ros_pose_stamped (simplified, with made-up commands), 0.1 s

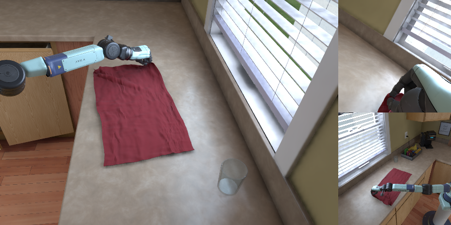R -47 929 957, -3 48 -88, 28 85 46, 0, tips 16 39 123, 17 53 124, 7 45 63, -10 43 56, -22 42 51. Camera 808 187 1614, -51 56 -65, 70 72 7
pose: {position: {x: -0.0472, y: 0.9292, z: 0.9568}, orientation: {x: -0.132, y: -0.959, z: -0.245, w: 0.050}}
gripper: {position: 0.0000}
thumb: {thumb_x: 0.0159, thumb_y: 0.0394, thumb_z: 0.1226}
index: {index_x: 0.0169, index_y: 0.0533, index_z: 0.1237}
middle: {middle_x: 0.0066, middle_y: 0.0448, middle_z: 0.0625}
ring: {ring_x: -0.0105, ring_y: 0.0429, ring_z: 0.0558}
little: {little_x: -0.0220, little_y: 0.0418, little_z: 0.0507}

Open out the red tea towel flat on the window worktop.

pose: {position: {x: -0.0507, y: 0.9426, z: 0.9383}, orientation: {x: -0.122, y: -0.952, z: -0.275, w: 0.057}}
thumb: {thumb_x: 0.0171, thumb_y: 0.0501, thumb_z: 0.1186}
index: {index_x: 0.0185, index_y: 0.0432, index_z: 0.1196}
middle: {middle_x: 0.0066, middle_y: 0.0448, middle_z: 0.0624}
ring: {ring_x: -0.0107, ring_y: 0.0431, ring_z: 0.0556}
little: {little_x: -0.0216, little_y: 0.0418, little_z: 0.0506}
